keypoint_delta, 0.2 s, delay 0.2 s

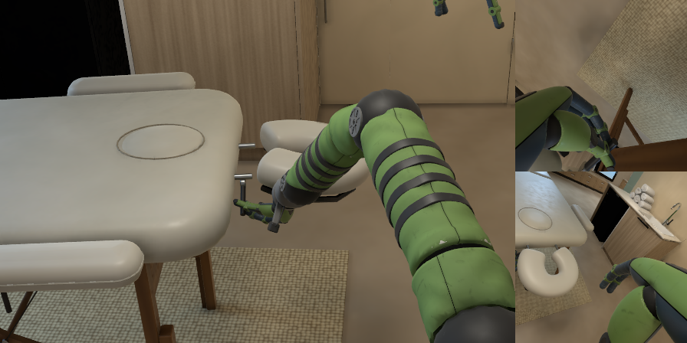R 373 462 1399, 0 100 0, -59 0 81, 118, tips 15 -28 141, 23 110 144, 6 110 144. L -95 856 1398, -78 21 59, -52 -75 -41, 10, tips 15 -27 147, 23 -52 143, 6 -53 144. Camera 1483, -4 48 87, 100 8 0

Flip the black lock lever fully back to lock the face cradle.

R500500500500500500500500500 L501508503504502503493484497t502468496i497517492m499512495
